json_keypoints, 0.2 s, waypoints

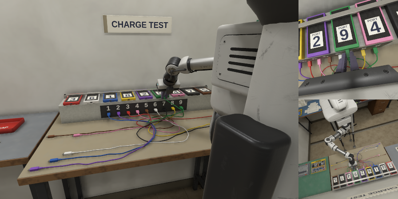R 834 -143 118, 57 -10 -82, -16 -99 0, 11. Base. Camera 54 271 410, 87 -36 -33, -38 -92 0
{"arm": {"points": [765.6, -131.2, 216.6, 836.2, -127.5, 118.4, 831.1, -158.0, 118.5]}, "base": [0.0, 0.0, 0.000]}

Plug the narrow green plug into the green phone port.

{"arm": {"points": [765.6, -131.2, 216.6, 837.4, -120.1, 118.4, 829.9, -165.4, 118.5]}, "base": [-0.1, 0.0, 0.000]}
